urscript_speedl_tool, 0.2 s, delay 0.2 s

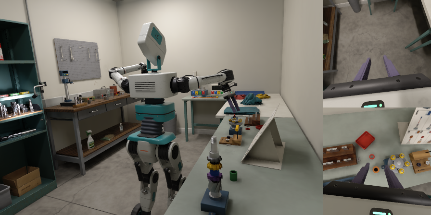R 584 387 1690, 32 90 -31, -69 0 -73, 58. L -134 204 2188, 17 88 44, 93 0 -37, 48. Base. Camera 1325, -1 19 98, 100 7 0

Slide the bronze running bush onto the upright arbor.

speedl(in_tool([-0.053, 0.005, 0.127, -0.02, -0.09, 0.04]), a=5) # right
rq_move(139) # right
speedl(in_tool([0.000, 0.000, 0.000, 0.00, 0.00, 0.00]), a=5) # left
rq_move(160) # left
set_base([0.000, 0.000, 0.00])
